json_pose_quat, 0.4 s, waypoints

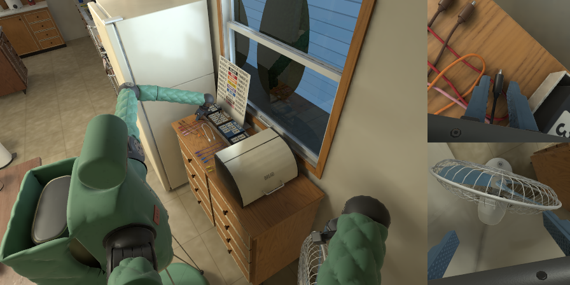R 621 -394 429, 0 0 -100, 0 100 0, 110. L 502 886 22, -34 36 -87, 73 68 0, 24. Base. Camera 280 -584 1142, 15 72 -68, 95 -29 -9
{"right": {"position": [0.621, -0.394, 0.429], "rotation": [0.001, 0.000, -1.000, 0.000], "gripper": 0.110}, "left": {"position": [0.502, 0.886, 0.022], "rotation": [0.235, -0.386, -0.886, -0.101], "gripper": 0.024}, "base": [0.000, 0.000, 0.000]}

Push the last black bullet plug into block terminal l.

{"left": {"position": [0.500, 0.887, 0.018], "rotation": [0.232, -0.388, -0.886, -0.103]}}
